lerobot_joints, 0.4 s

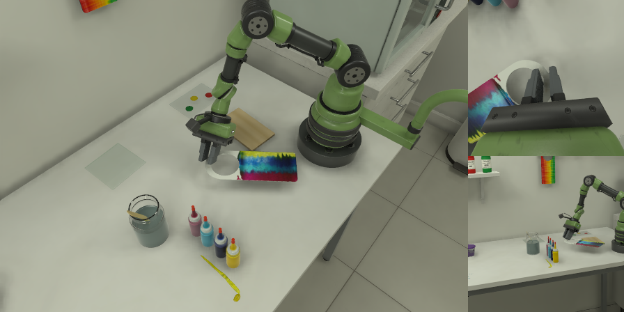R joints 46 56 110 -75 -36 -146, 306 -187 65, 55 17 -82, 30 -95 0, 15. Camera 704 260 775, -48 -43 -76, -67 75 0
{"j1.pos": 46.3, "j2.pos": 56.1, "j3.pos": 109.9, "j4.pos": -74.8, "j5.pos": -36.4, "j6.pos": -146.3, "grip.pos": 16}

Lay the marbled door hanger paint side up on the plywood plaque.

{"j1.pos": 55.0, "j2.pos": 59.6, "j3.pos": 95.0, "j4.pos": -107.4, "j5.pos": -48.8, "j6.pos": -127.8, "grip.pos": 13}
